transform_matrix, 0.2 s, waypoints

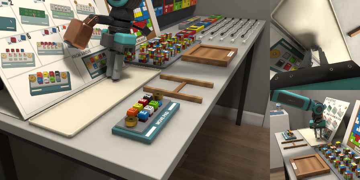R 655 440 25, -1 21 -98, -100 -4 0, 23. Camera 20 819 293, 74 -54 -40, -59 -81 -1
matrix: 0.039 -0.999 -0.009 0.655 -0.978 -0.040 0.207 0.440 -0.207 0.001 -0.978 0.025; gripper: 0.023

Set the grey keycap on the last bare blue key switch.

matrix: 0.039 -0.999 -0.009 0.656 -0.977 -0.040 0.207 0.440 -0.208 0.000 -0.978 0.025; gripper: 0.013
